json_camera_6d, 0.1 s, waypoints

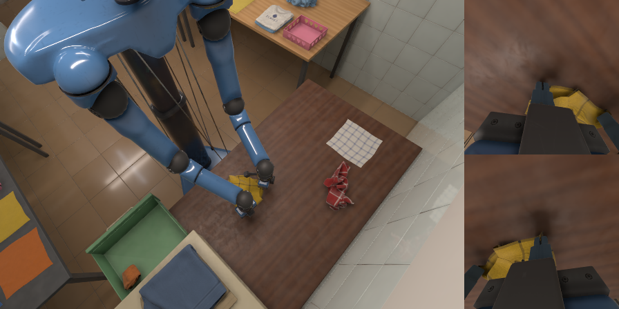R 74 287 1186, 10 44 89, -76 61 -21, 2. L 171 156 1239, 12 43 90, -29 88 -38, 2. Base. Camera 1232, -8 -42 -90
{"right": {"position": [0.074, 0.287, 1.186], "rotation": [0.640, 0.657, -0.398, -0.762, 0.611, -0.214], "gripper": 0.002}, "left": {"position": [0.171, 0.156, 1.239], "rotation": [0.949, 0.216, -0.229, -0.291, 0.878, -0.380], "gripper": 0.002}, "base": [0.000, 0.000, 0.000]}

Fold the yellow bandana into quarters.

{"right": {"position": [0.075, 0.288, 1.164], "rotation": [0.647, 0.629, -0.430, -0.752, 0.620, -0.224], "gripper": 0.003}, "left": {"position": [0.185, 0.149, 1.219], "rotation": [0.931, 0.235, -0.280, -0.330, 0.868, -0.370], "gripper": 0.005}, "base": [0.000, 0.000, 0.000]}
